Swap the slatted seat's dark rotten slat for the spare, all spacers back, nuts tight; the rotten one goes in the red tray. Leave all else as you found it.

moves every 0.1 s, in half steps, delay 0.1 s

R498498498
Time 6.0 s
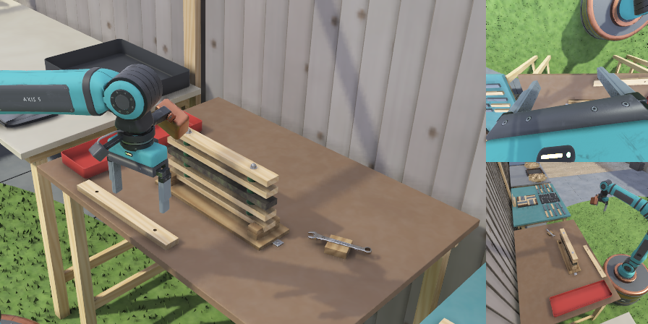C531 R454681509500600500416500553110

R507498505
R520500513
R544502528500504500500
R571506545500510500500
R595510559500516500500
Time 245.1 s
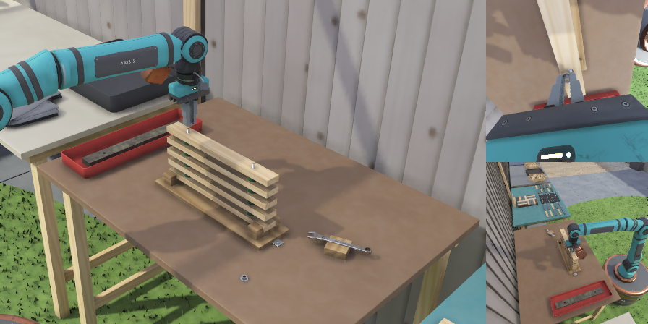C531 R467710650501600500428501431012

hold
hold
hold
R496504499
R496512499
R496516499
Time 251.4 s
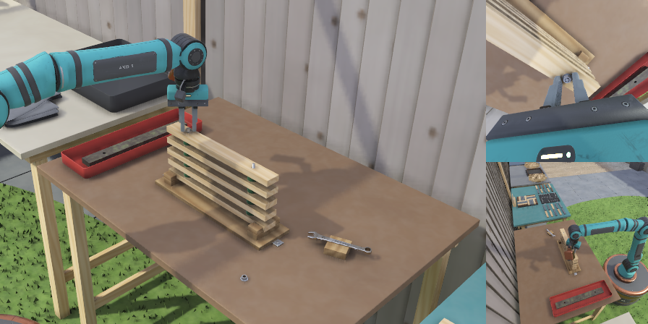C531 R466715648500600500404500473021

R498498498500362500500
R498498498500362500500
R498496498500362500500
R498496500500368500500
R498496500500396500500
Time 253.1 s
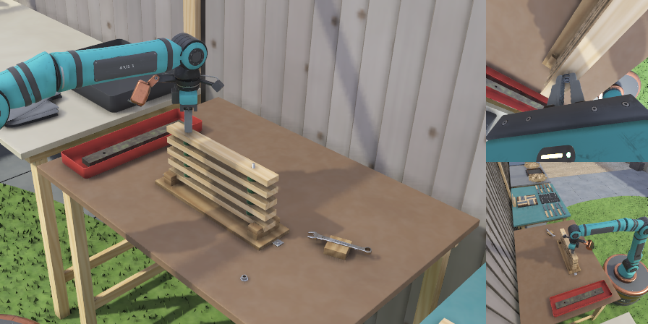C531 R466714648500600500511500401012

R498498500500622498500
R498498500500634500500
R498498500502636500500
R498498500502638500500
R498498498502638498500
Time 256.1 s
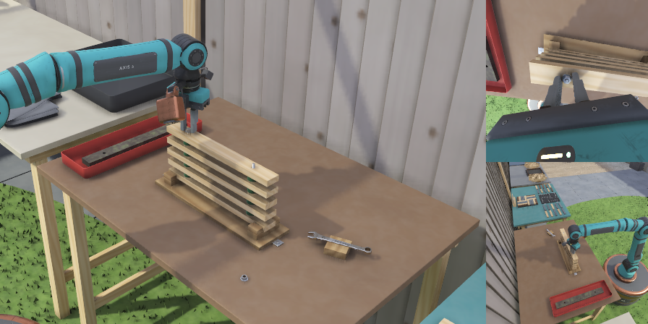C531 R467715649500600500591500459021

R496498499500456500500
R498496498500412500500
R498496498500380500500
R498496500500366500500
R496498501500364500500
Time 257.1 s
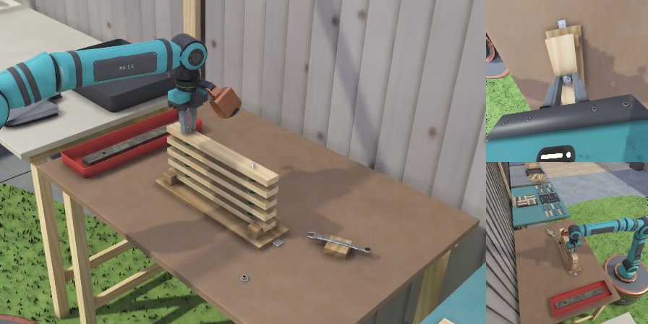C531 R466715648499600500550500587021

R498498498502364500500
R496498499502364500500
R498496498502362500500
R498496500502362500500
R498496500502362500500
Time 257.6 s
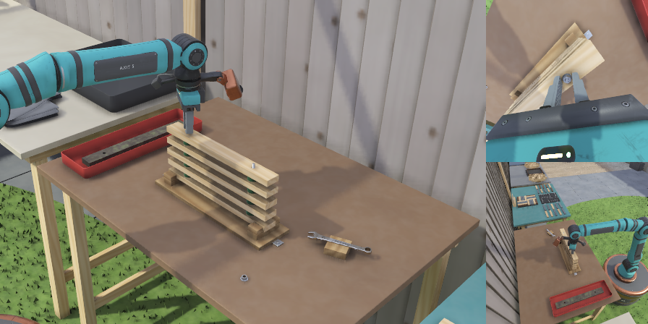C531 R466715648499600500465500594021

R498498498502362500500
R498498498500362500500
R498498498500362500500
R498498500500364500500
R496498501500364500500
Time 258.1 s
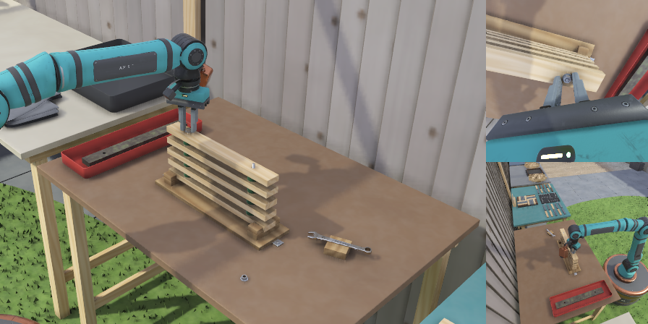C531 R466715648500600500402500522021

R496496499500364500500
R496496499500362500500
R498496498500362502500
R498498500500362502500
R498498500500362502500
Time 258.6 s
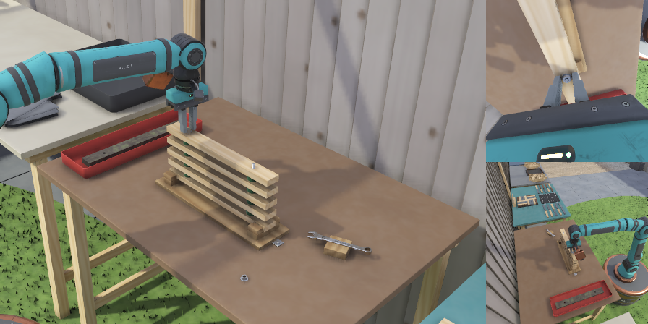C531 R466715648501600500428500431021

R498498500500368500500
R498496498500396500500
R498496498500430500500
R498496500500464500500
R498498500
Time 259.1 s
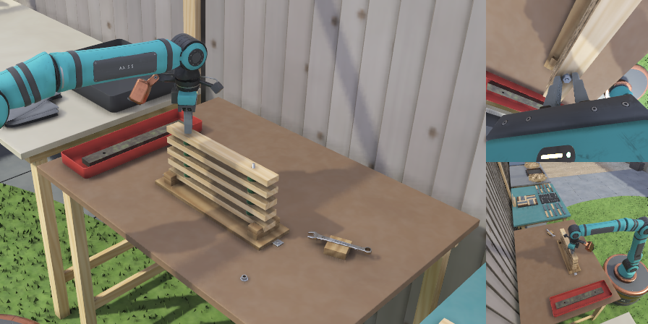C531 R466715648500600500504500400021

hold
R496498499500500498486
hold
hold
R496496499500500500500
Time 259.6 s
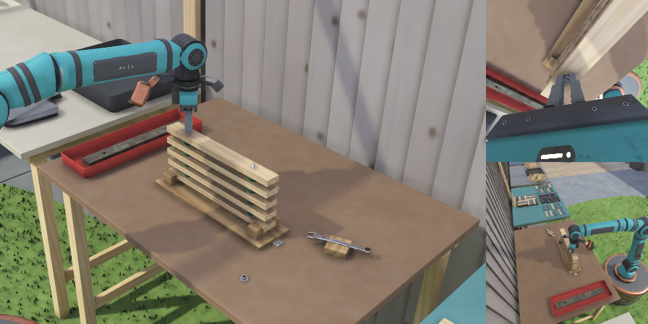C531 R466715648500600500510500401013

hold
hold
R496496499500544500500
R496496499500588500500
R496496501500624500500
R496496501500634500500
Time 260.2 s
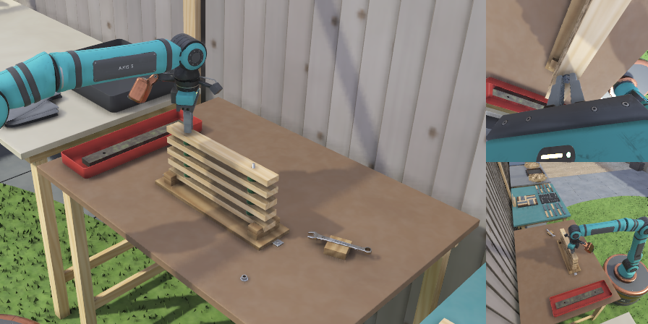C531 R466715648501600500483500402012

R496496501500638502500
R496496501500638502500
R498496500500638500500
R498496500500638500500
R498496500500638498500
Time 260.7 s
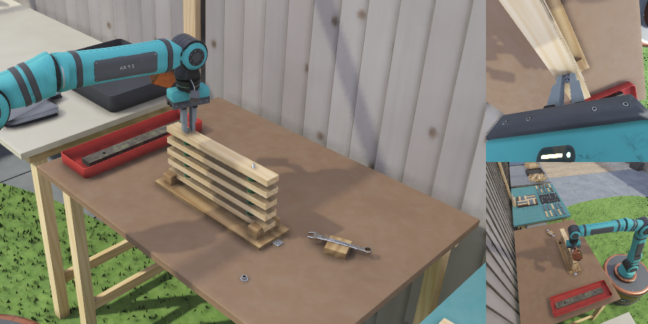C531 R466715648499600499408499460012

R498496500502638498500
R498496500502636498500
R498496500500636498500
R498496500500636498500
R498496500500638498500
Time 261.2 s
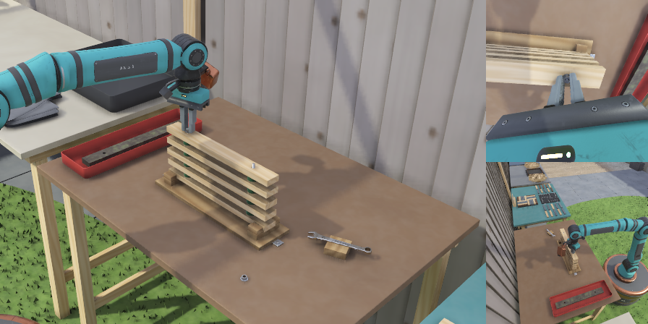C531 R466715648499600500416499554012

R498496500500638498500
R498496500500638498500
R498496500500638498500
R498496500498638498500
R498496500498638498500
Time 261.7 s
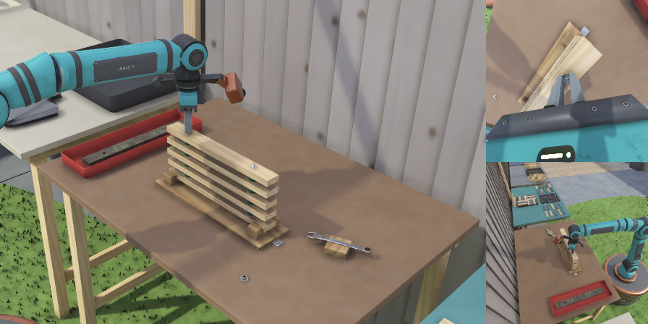C531 R466715648499600501499499600012

R498496500498636500500
R498496500500636500500
R498496500500638500500
R498496498498638500500
R498496498498638500500
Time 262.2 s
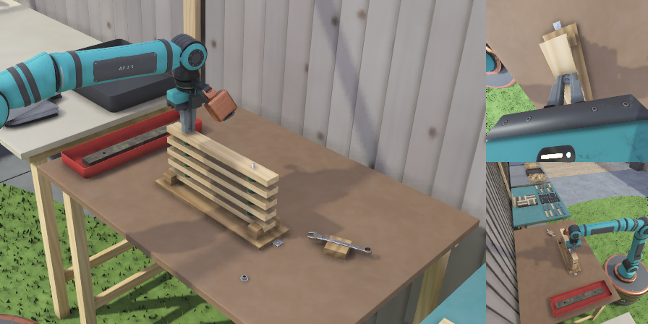C531 R466715648500600501588500547012

R498496498498638500500
R498496498500632500500
R498496498500604500500
R498496498500570500510
R498496498500536500509
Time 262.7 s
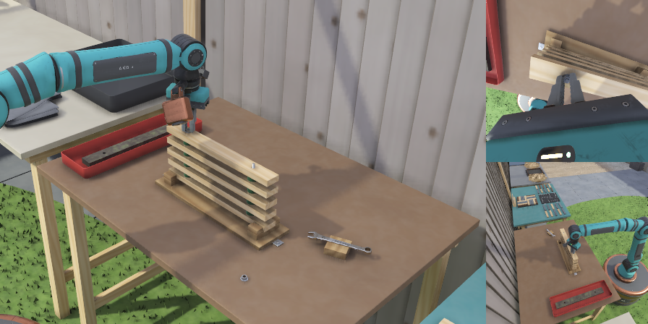C531 R466715648500600500595500470012

hold
hold
R496498501500494500500
R496498501500456500500
R496498501500414500500
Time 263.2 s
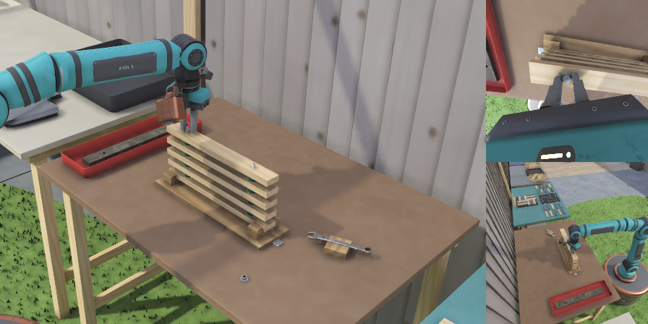C531 R466715648500600500592500461021

R498498500500380500500
R498498498500368500500
R498498498500364500500
R498496498500362498500
R498496500500362498500
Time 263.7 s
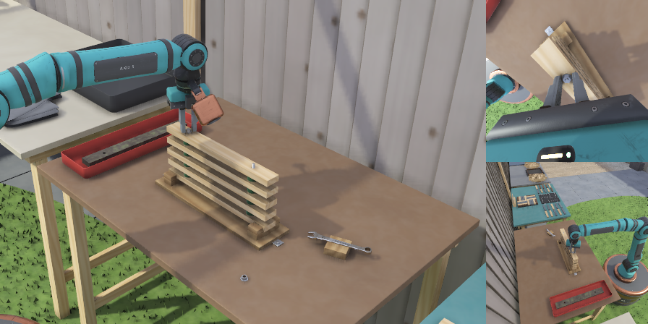C531 R466715648499600500585501552021

R496496501502362498500
R496498501502362500500
R496498499502362500500
R498498498500362500500
R498498498500364500500
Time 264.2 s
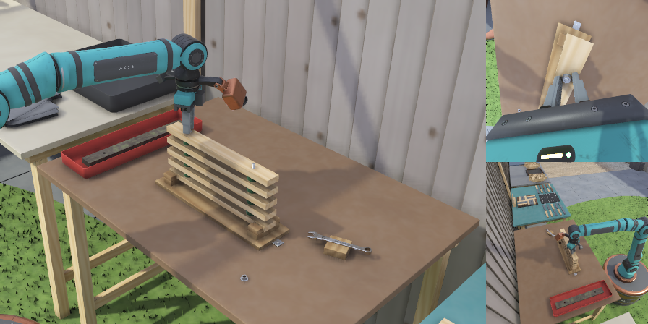C531 R466715648500600500503500600021

R498496498500364500500
R498496498502364500500
R498496498502362500500
R498498500502362500500
R498498500500362500500
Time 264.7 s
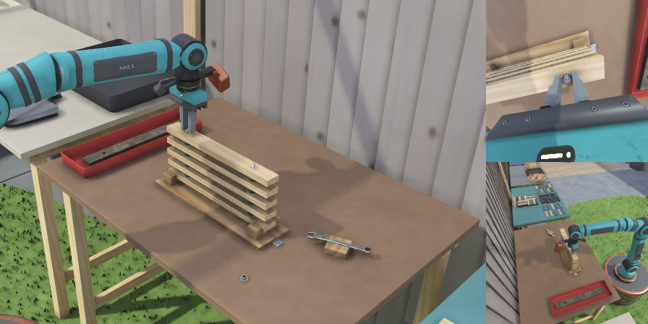C531 R466715648500600500424500566021

R496498501500362500500
R496496499500362500500
R496496499500362502500
R498496498500364502500
R498498500500364502500
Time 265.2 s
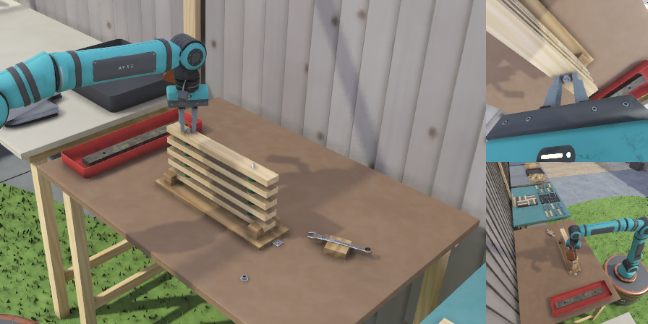C531 R466715648500600500404500473021

R498498500500364500500
R498498500500362500500
R498498498500362500500
R498498498500368500500
R498496498500396500500
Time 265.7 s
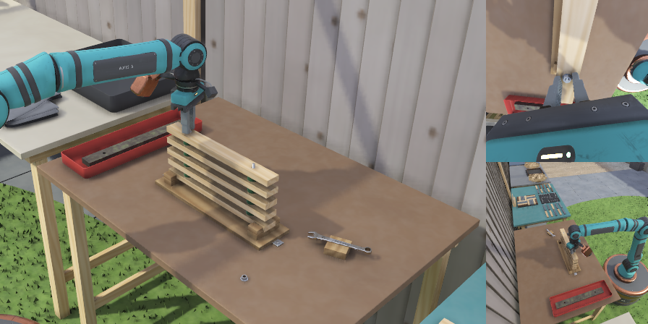C531 R466715648500600500470500405021

R498496500500428500500
hold
R496498501500484500500
hold
R496498499500500500486
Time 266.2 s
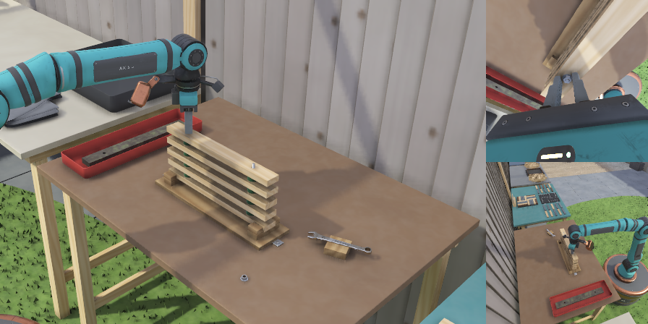C531 R466715648500600500511500401021

hold
hold
hold
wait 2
R498498500500544500500
R498498500500588500500
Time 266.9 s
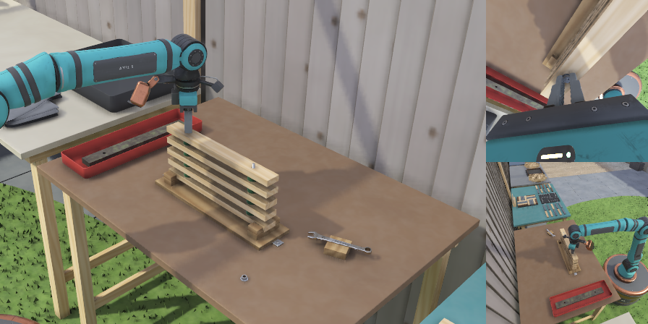C531 R466715648500600500506500400012

R498498500498622500500
R498498500500632500500
R498498500500636500500
R498498500500638498500
R498498498500638498500
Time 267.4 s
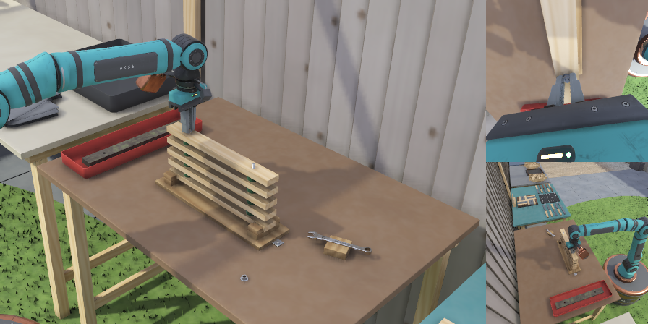C531 R466715648499600499424499435012

R498498498500638498500
R498498498502638498500
R498498498500638498500
R498498498500636498500
R498498498500636498500
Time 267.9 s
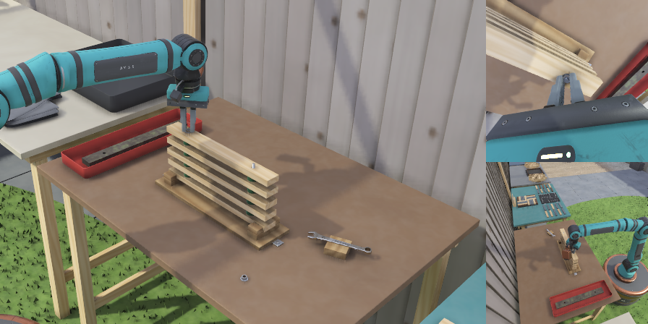C531 R466715648499600500402499518012

R498498498500636498500
R498498498500638498500
R498498498498638498500
R498498500498638500500
R498498500498638500500
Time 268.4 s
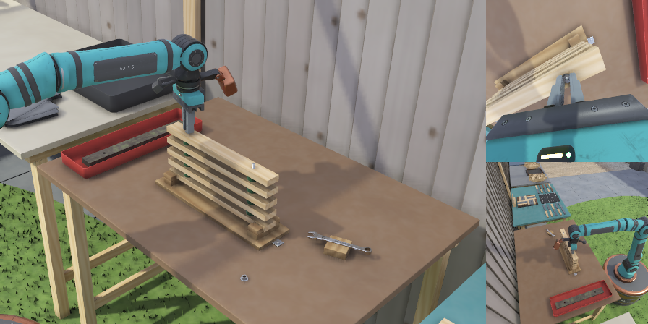C531 R466715648500600500461499592012

R498498500498638500500
R498498500498638498500
R498498500498636498500
R498498500498636498500
R498498500500636500500
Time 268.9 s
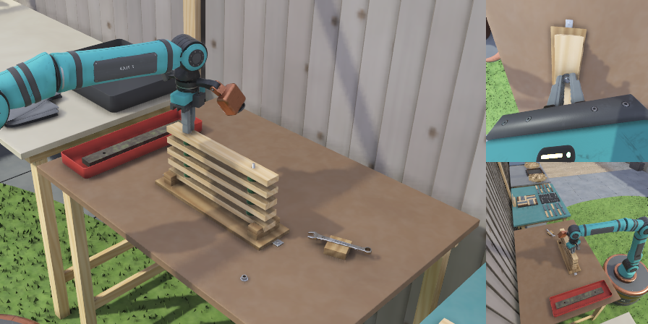C531 R466715648500600500563500578012

R498498500500638500500
R498496500500638500500
R498496500500638500500
R498496500500632500500
R498496500500604500500
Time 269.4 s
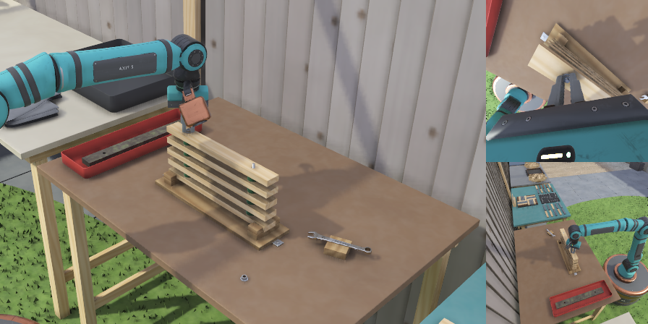C531 R466715648500600500600500500012

R498496500500570500510
R498496500500538500509
hold
hold
R496498499500492500500
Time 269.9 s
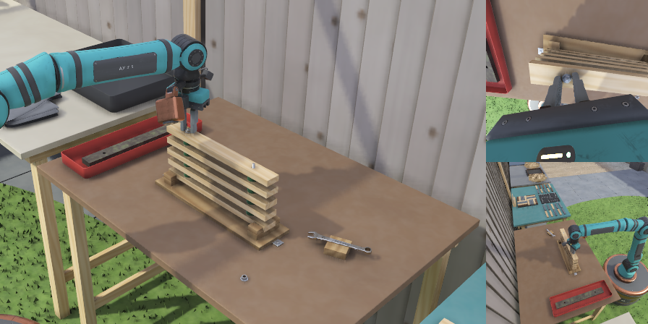C531 R466715648500600500591500459021

R496498499500454500500
R496498499500412500500
R498496500500380500500
R498496500500368500500
R498498500500364500500
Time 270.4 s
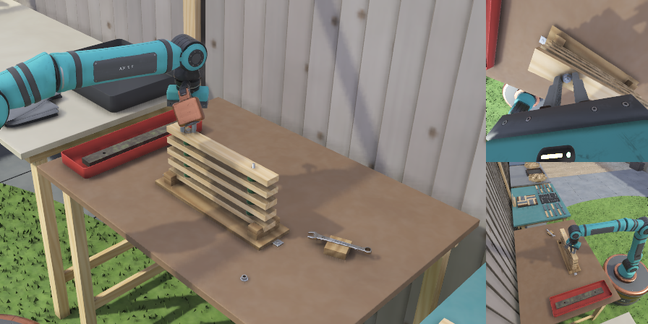C531 R466715648500600500599500516021

R496498499500362500500
R496498499502362500500
R498496498502362498500
R498496498502364498500
R498496500502362498500
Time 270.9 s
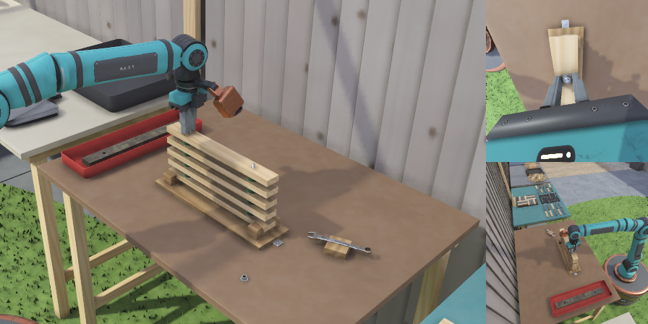C531 R466715648500600500541500591021

R496498501500362500500
R498498500500362500500
R498498498500364500500
R498496498502364500500
R498496498502362500500
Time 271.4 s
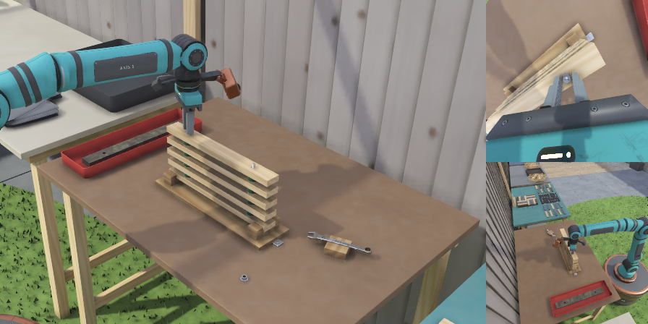C531 R466715648500600499447500585021

R498498498502362500500
R498498498500362500500
R496498501500364500500
R496496501500364500500
R496496501500362502500
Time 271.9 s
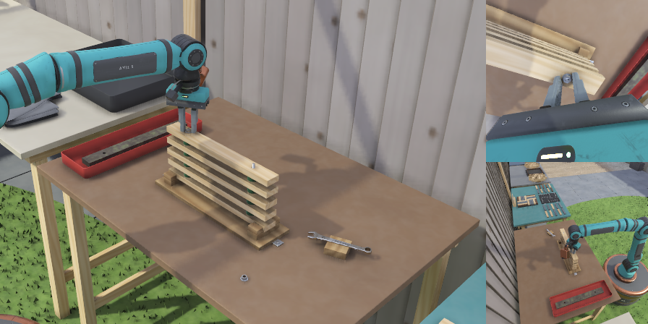C531 R466715648500600500401500512021

R498496498500362502500
R498498498500362502500
R498498498500362500500
R498498500500362500500
R498496500500362500500
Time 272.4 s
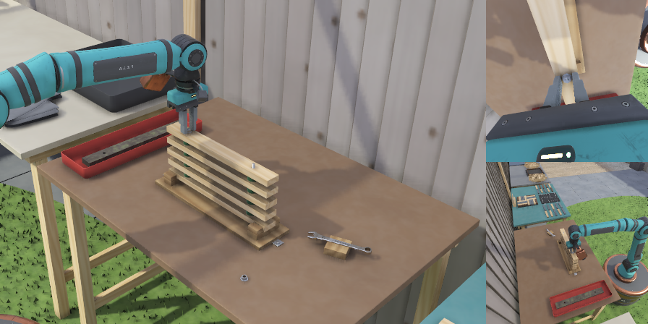C531 R466715648500600500435500424021

R498498500500368500500
R498498498500396500500
R496498499500430500500
R496496499500464500500
hold
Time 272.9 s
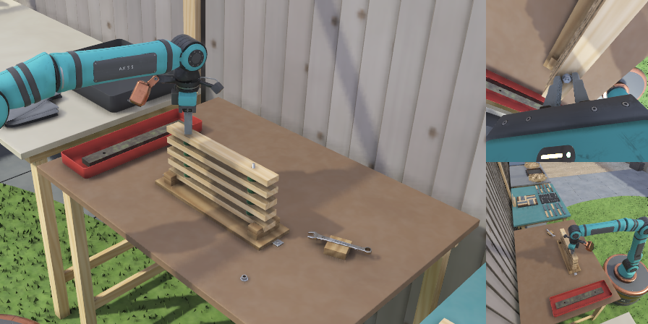C531 R466715648500600500507500400021

R498496500
R498498500498500500486
hold
hold
hold
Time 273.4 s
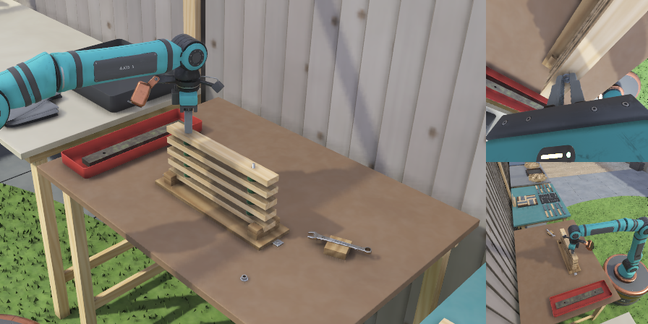C531 R466715648500600500511500401012

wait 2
R498498500500546498500
R498498500500590498500
R498498500500626498500
R498498500502638500500
R498498500502642500500
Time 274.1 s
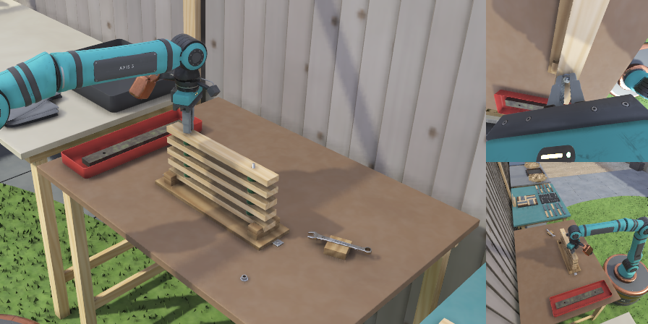C531 R466715648500600499463499407012

R498498500502642500500
R498498500502642498500
R498498500500642498500
R498498500500642498500
R498498500500642498500
